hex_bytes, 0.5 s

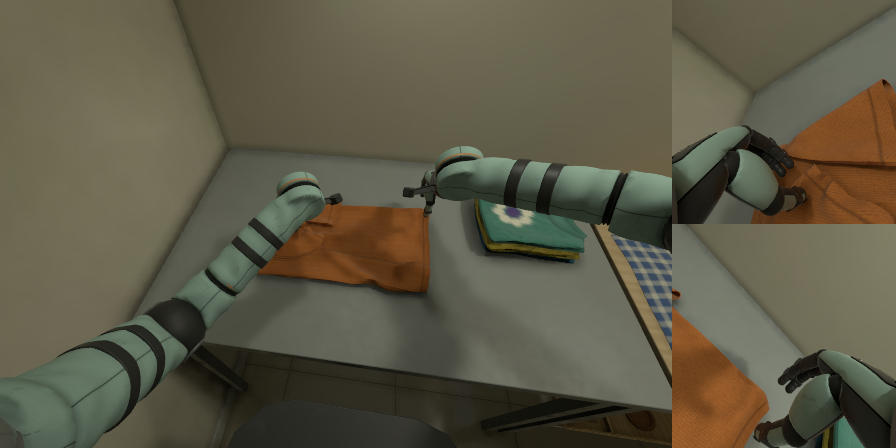R 202 513 470, 0 100 0, 13 0 99, 48, tips 13 9 105, 18 69 105, 3 69 105. L -114 561 454, 0 100 0, 58 0 -81, 23, tips 13 -21 105, 18 -57 105, 3 -57 106. Base. Head 8 46. Camera 596, -1 78 62, 100 1 0

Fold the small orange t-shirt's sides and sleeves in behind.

80080080080080080066D8008008008008008008008008008617596AA811803AEC9417FD8288008017CB8007FF7CD800800800800800800
